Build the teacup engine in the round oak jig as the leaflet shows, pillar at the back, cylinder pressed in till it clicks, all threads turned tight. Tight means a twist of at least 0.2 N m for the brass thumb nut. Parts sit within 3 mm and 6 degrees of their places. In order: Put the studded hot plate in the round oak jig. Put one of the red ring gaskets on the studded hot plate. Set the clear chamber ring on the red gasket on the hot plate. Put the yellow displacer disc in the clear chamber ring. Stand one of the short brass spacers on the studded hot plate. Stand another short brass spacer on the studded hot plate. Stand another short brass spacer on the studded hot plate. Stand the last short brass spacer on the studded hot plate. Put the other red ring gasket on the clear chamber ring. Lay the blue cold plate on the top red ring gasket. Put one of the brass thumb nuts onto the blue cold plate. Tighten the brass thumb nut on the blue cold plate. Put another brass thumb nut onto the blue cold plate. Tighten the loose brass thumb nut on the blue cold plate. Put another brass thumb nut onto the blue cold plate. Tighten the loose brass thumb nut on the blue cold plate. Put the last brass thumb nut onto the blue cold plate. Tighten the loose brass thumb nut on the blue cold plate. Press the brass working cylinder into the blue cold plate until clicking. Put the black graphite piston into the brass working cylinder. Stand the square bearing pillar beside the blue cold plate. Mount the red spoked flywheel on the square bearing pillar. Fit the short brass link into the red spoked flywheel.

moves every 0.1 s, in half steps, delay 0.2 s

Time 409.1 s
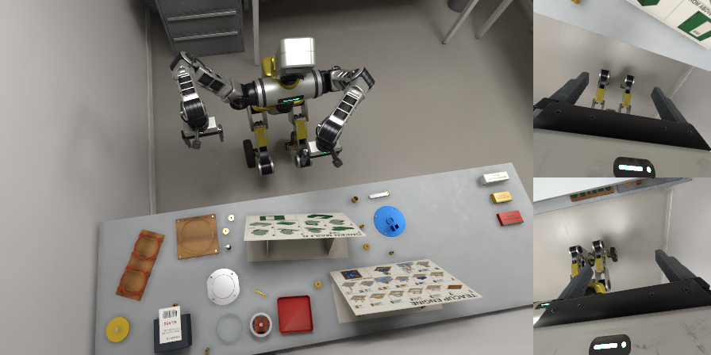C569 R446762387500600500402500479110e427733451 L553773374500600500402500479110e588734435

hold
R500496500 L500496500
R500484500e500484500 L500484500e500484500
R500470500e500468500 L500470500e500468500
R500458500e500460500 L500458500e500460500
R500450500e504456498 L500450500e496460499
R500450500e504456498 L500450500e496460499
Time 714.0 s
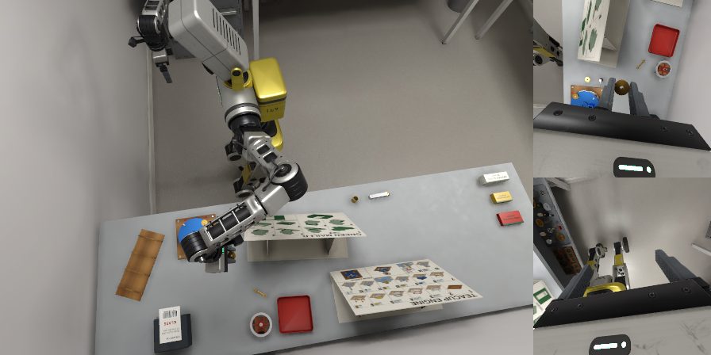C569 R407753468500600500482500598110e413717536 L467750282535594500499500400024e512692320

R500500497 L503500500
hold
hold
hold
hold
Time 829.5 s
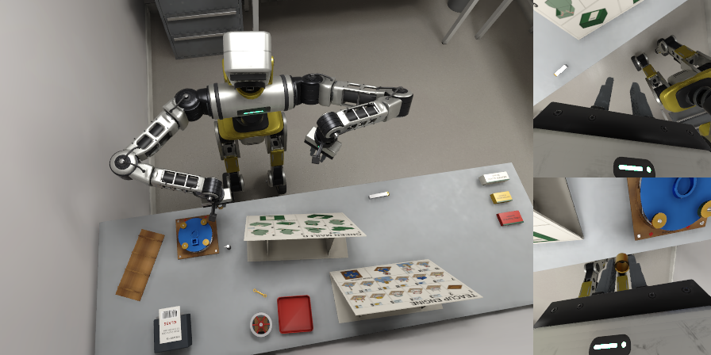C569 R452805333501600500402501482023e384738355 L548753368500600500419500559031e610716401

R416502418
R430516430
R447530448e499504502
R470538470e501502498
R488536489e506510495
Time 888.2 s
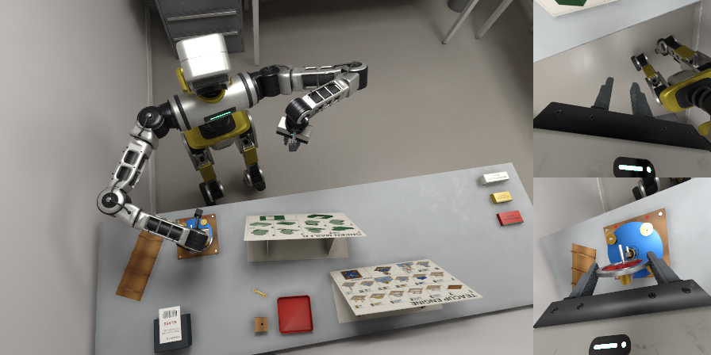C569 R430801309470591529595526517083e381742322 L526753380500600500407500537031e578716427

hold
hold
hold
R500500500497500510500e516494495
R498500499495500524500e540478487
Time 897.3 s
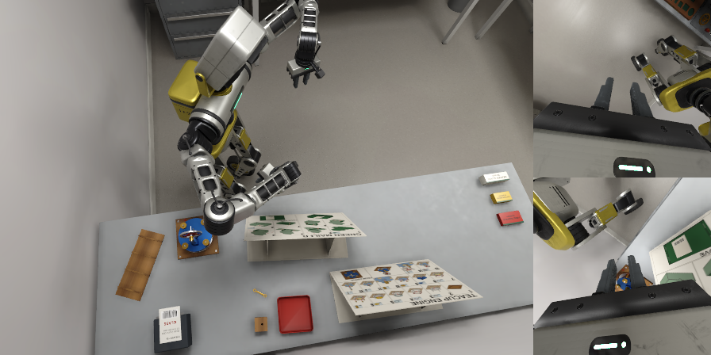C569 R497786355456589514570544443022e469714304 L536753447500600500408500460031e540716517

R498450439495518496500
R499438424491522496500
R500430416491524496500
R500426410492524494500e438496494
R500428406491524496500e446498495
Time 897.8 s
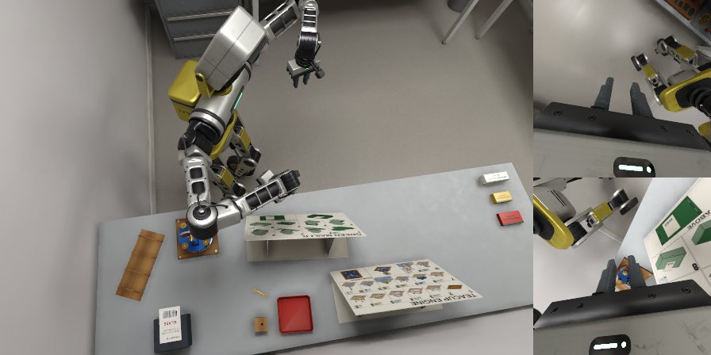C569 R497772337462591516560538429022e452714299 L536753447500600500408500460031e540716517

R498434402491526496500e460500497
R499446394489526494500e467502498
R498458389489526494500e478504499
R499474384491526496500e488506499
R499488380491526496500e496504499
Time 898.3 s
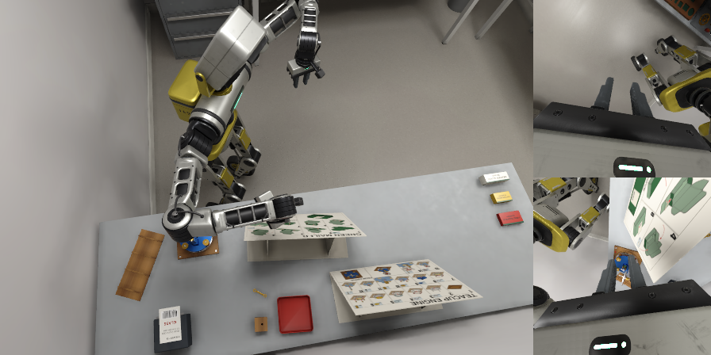C569 R497756310472594517542529414022e441714299 L536753447500600500408500460031e540716517

R501498378489526494500e503502500
R501502378488526496500e514498501
R501504378488526496500e523496502
R499510380489524494500e533494502
R499532390489524494500
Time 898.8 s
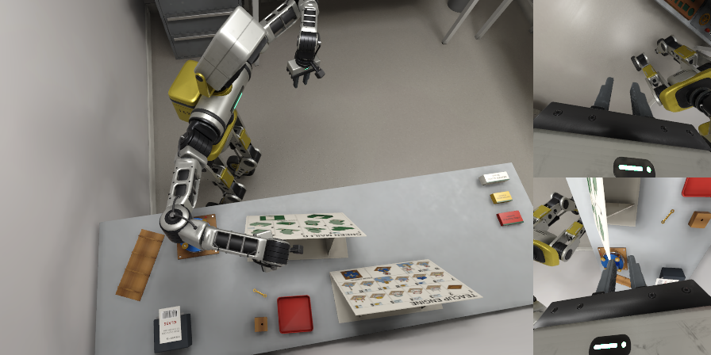C569 R496754277480597516520520404022e443715299 L536753447500600500408500460031e540716517

R500560403489526494500
R502590434489526494500
R503610465486526495500
R504620485486526495500e472554487
R504622495489526494500
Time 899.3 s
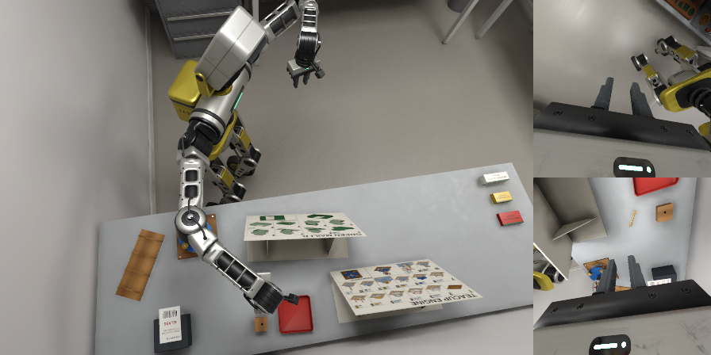C569 R496773256489599512497511401022e448721297 L536753447500600500408500460031e540716517

R502620497490526493500
R504618498490526493500
R504616498492526494500
R501612498492524494500
R501600498492520494500
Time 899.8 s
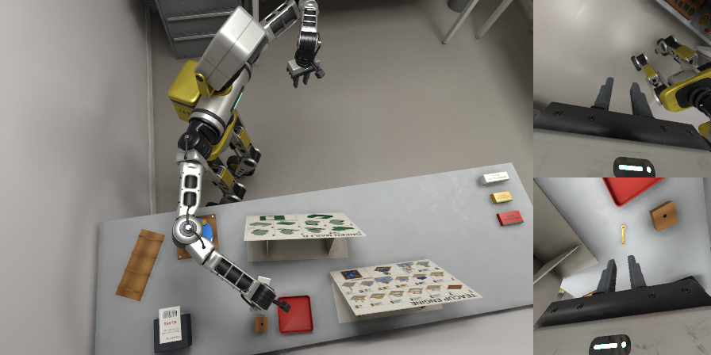C569 R497806255496600505472503404022e444733295 L536753447500600500408500460031e540716517

R501582498494518495500
R501560498495512496500
R501542498497506498500
R500522500
hold
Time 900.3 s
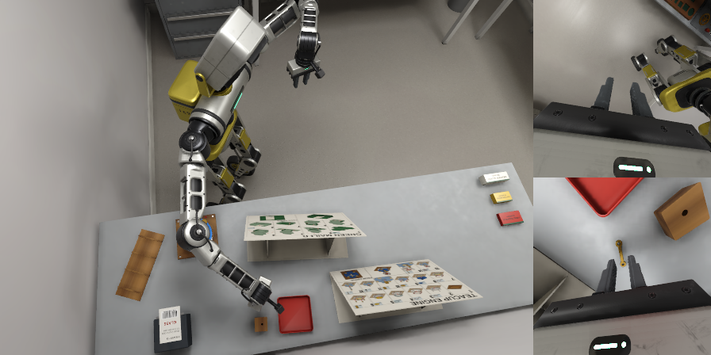C569 R497826254500600500459500409022e447739296 L536753447500600500408500460031e540716517

hold
hold
R500500500
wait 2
R502512501500504500500
R500522503501506498500
R502524501
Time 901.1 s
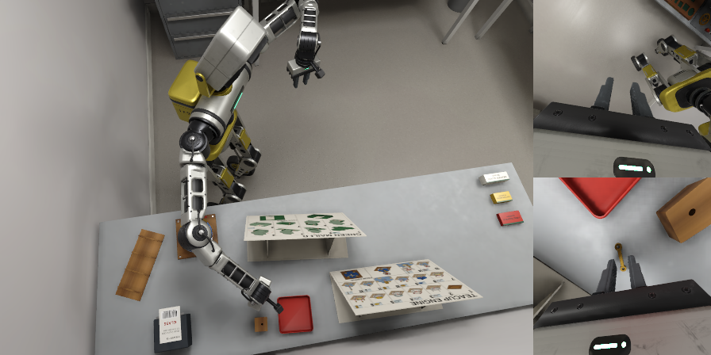C569 R497828255500600500458500409022e448740296 L536753447500600500408500460031e540716517

R502520501500502500500
R502512501
hold
hold
R498502499500500500478
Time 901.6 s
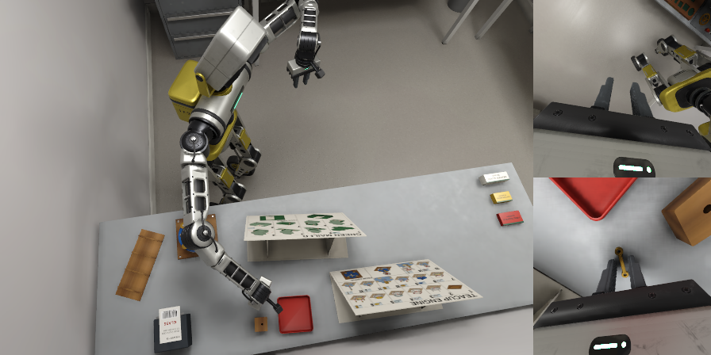C569 R497832255500600500456500410022e449742296 L536753447500600500408500460031e540716517

hold
hold
hold
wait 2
R502476501
R502444501500498497500
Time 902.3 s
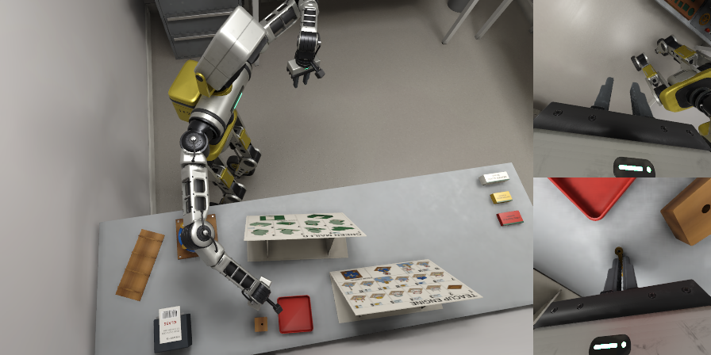C569 R497832255500600500456500410005e449742296 L536753447500600500408500460031e540716517

R501414498499498494500
R501396498500498493500
R503386500500498493500
R503382500499496492500e459474505
R503378500500496490500e464476505
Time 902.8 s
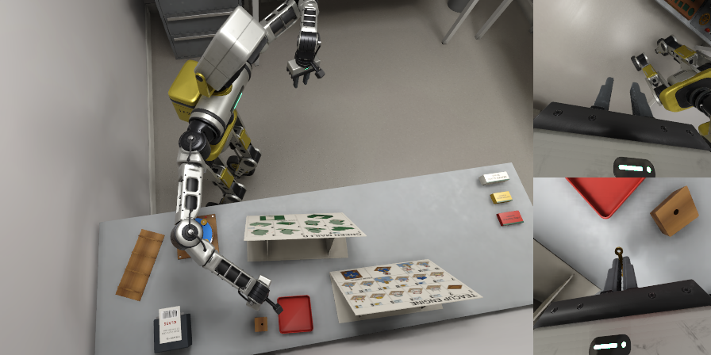C569 R498812255505600500457502410005e438735296 L536753447500600500408500460031e540716517

R504378501500496490500
R503380500499498492500
R503380500499498492500
R503378500500496490500
R505378504500496490500
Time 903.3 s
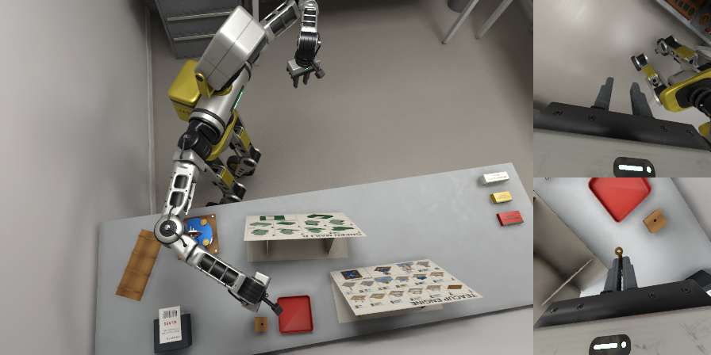C569 R498778255514599498460504408005e431730296 L536753447500600500408500460031e540716517

R508382516499498492500
R512392534499498492500e508468503
R518418566499496492500
R524446595499496492500
R528476610500498490500
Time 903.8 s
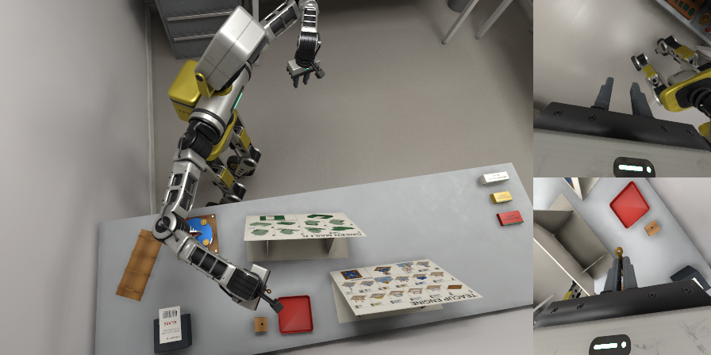C569 R500747260523597498463507407005e432724297 L536753447500600500408500460031e540716517

R530494617500498490500
R531500620500496490500
R531500620500496490500
R529502621502496491500
R531502623503496490500e509482502
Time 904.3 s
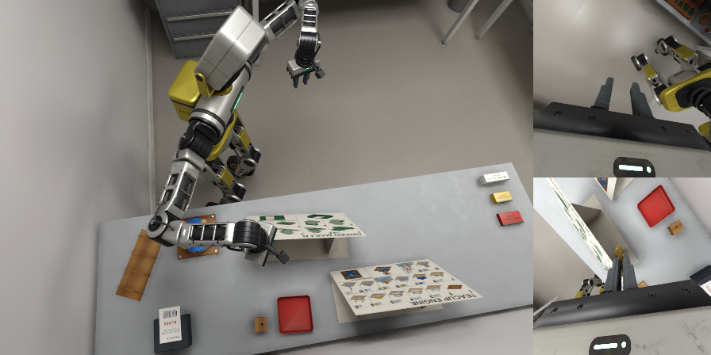C569 R508741291532595496467508406005e429726297 L536753447500600500408500460031e540716517

R532500621501496488500
R532500621500496490500
R532502621500496490500
R531500623500496490500
R529500621502496491500
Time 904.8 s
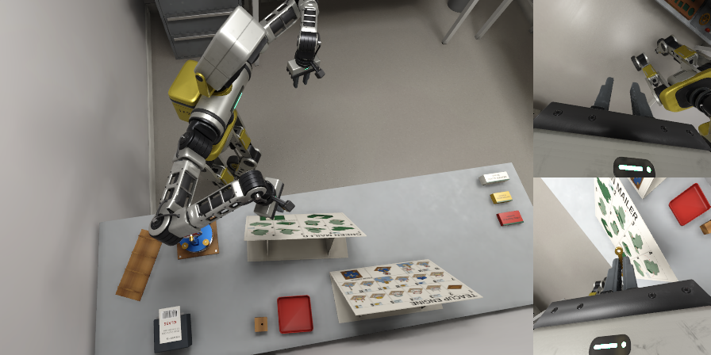C569 R516741324541591496470509405005e436719298 L536753447500600500408500460031e540716517

R531502623503496490500e566444519
R531502623501496488500e572434531
R531500623500496490500e580432540
R531500623502496491500e586436552
R531502623502496491500e588438563
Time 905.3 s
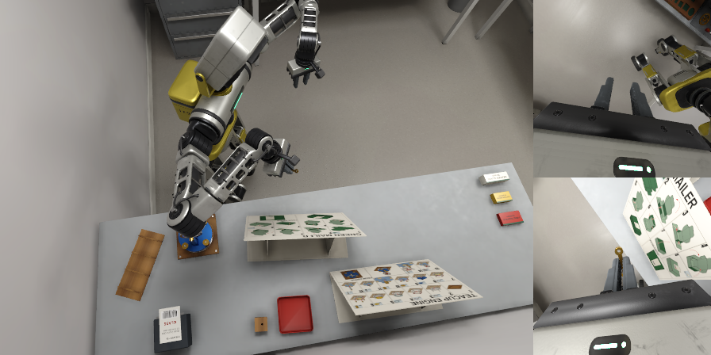C569 R525741360550586496474511404005e455702305 L536753447500600500408500460031e540716517

R531506623501496488500e590444574
R529518619501496488500e586454582
R525552598500496490500e581476575
R521586573502496491500e575498563
R512608541502496491500
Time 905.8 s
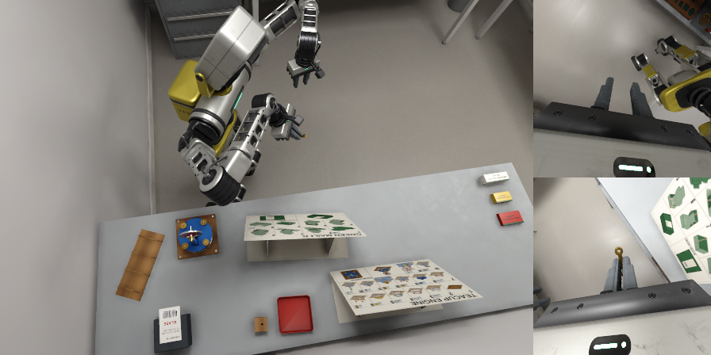C569 R532744388558582497478512403005e478689325 L536753447500600500408500460031e540716517

R504618518500496490500
R501622506500494490500
R500624503500496490500
R500622503500496490500e569578528
R500616503499496492500e561582528
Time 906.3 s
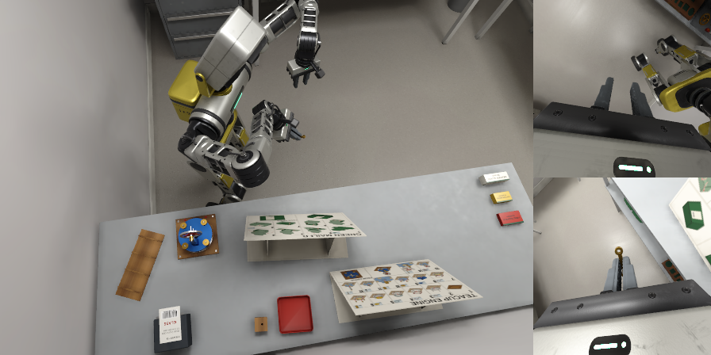C569 R535777396566575498483513402005e497700334 L536753447500600500408500460031e540716517

R499602502500498493500e549582524
R499588502500498493500e537576520
R500568500
R500546500500498497500e512552501
R498524499e504534495
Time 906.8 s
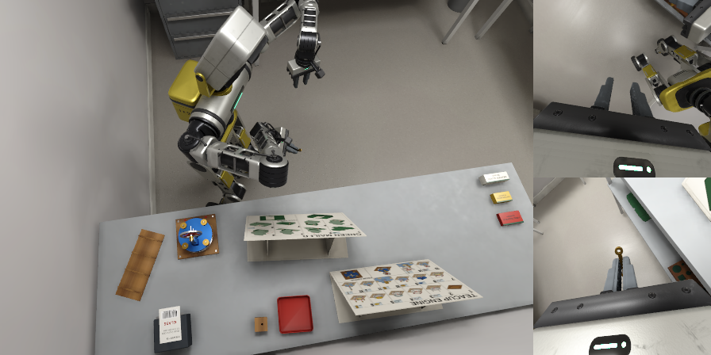C569 R535802396571571500486514402005e509721340 L536753447500600500408500460031e540716517

R498508499
hold
hold
B500500498
B500500494
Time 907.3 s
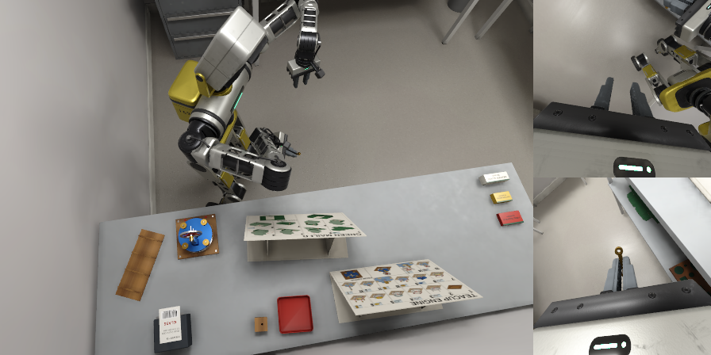C569 R535806396571570500487514402005e510725339 L536753447500600500408500460031e540716517

B500500487
B500500480
B500500474
B500500468
B500500461
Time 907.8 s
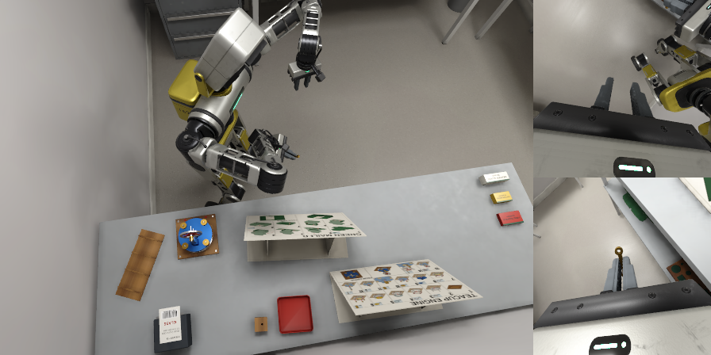C569 R533806390571570495480514403005e505725336 L537753441500600500406500467031e545716512

L500500497 B500500455
R498500499 B500500450
B500500445
B500500440
B500500435
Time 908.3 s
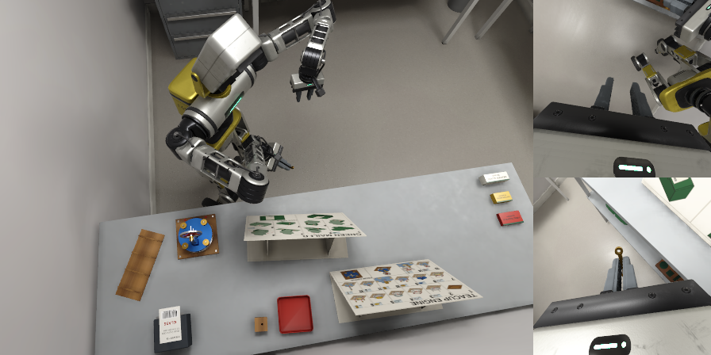C569 R525806377569570483464514408005e488725328 L539753426500600500402500483031e559716493

B500500431
B500500427
B500500424
B500500422
B500500420
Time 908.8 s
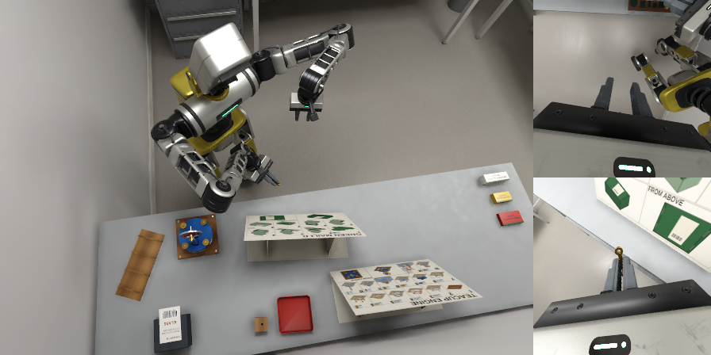C569 R507806357561570463438514423005e460725322 L535753400500600500401500513031e573716462

B500500418
R498500499 B500500417
B500500417
B500500417
B500500418
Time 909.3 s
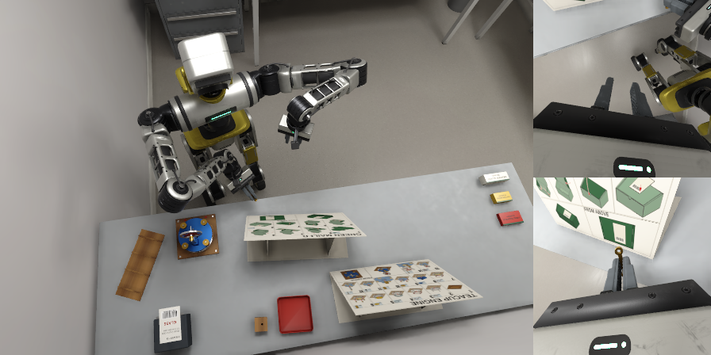C569 R485806344548570448419514443005e427725324 L524753377500600500408500540031e578716422

B500500419
B500500421
B500500423
B500500425
B500500429
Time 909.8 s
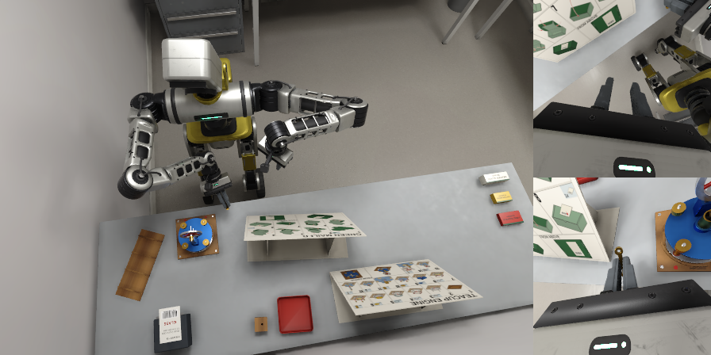C569 R459806337530570435405514471005e397725336 L506753358500600500425500566031e570716384

B500500433
B500500437
B500500442
R501500498 B500500447
B500500452
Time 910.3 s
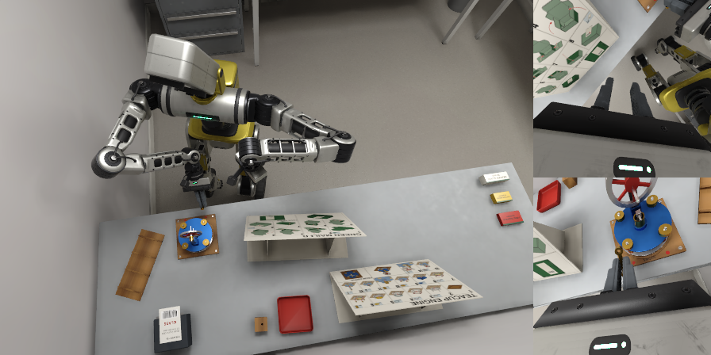C569 R436806338513570430401514495005e376725353 L486753346500600500444500583031e556716355

B500500458
R502500501 B500500464
B500500470
B500500476
L503500500 B500500483
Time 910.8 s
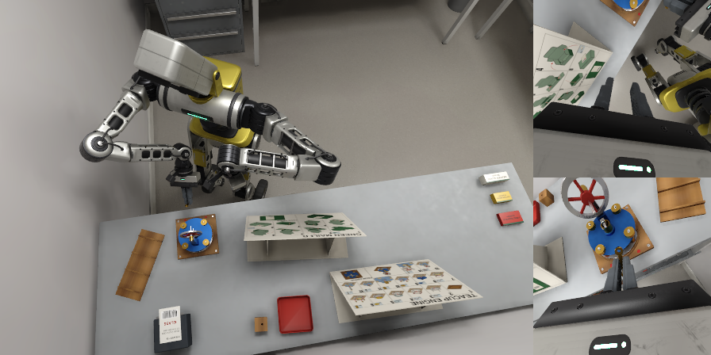C569 R422806341501570429402514512005e366725365 L473753341500600500458500591031e544716340

R501500498 B500500490
hold
hold
R501500498497500500500
R505502486489496502500e500524497
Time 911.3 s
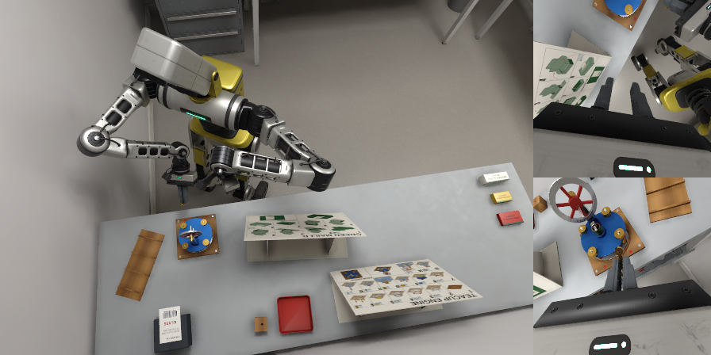C569 R420806342500570429402514514005e364725368 L471753341500600500461500592031e541716337

R510502473478492503500e495546496
R516502462464490505500e498568496 Le500500500
R521504455455486507500e498582499
R524502451451484506500e498588506
R523498449448484506500e495588514
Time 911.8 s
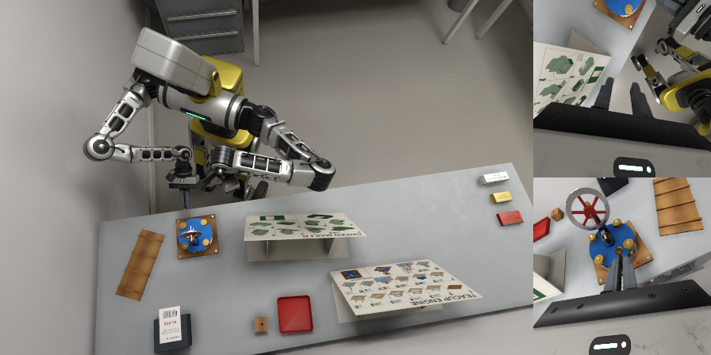C569 R424807334504550414401512503005e363739367 L471753341500600500460500592031e541717337

R519496451450484507500e494578518
R515496456455486507500e493566520
R513496465464488505500e494550518
R510494470470490503500e496538515
R506494475479494502500e497524510
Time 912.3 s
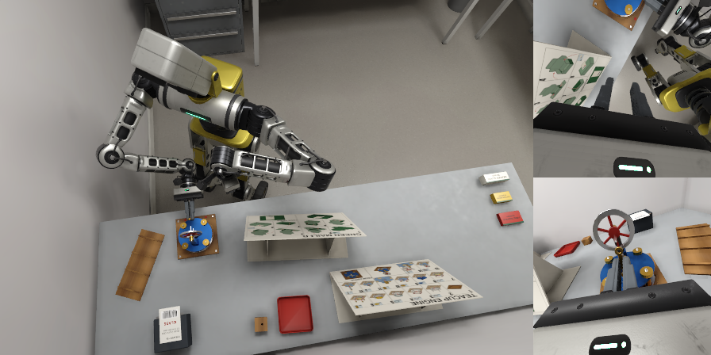C569 R429806321515508401401503485005e362759371 L471753341500600500461500592031e541716337

R504498481488496503500e498518509
R503498490
hold
hold
hold
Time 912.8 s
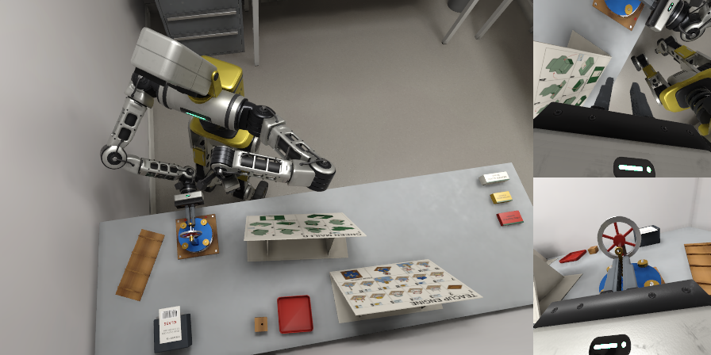C569 R430806318518500402402500482005e362763373 L471753341500600500461500592031e541716337

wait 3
R500500500501500498500
R500502500506500499500e491504506
R498502499508500499500e486506509
R498502499510500500500
R500500500510500500500e490500507
R501500498510502500500
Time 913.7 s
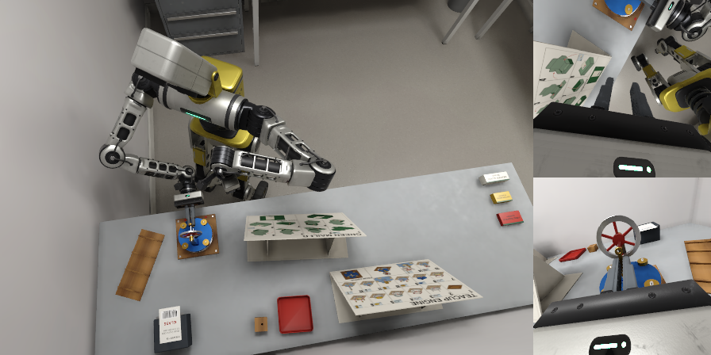C569 R429806317517506402402501483005e360763374 L471753341500600500461500592031e541717337

R500502497508502499500
R501500496
R499500494
R500500493502500501500
R502498494
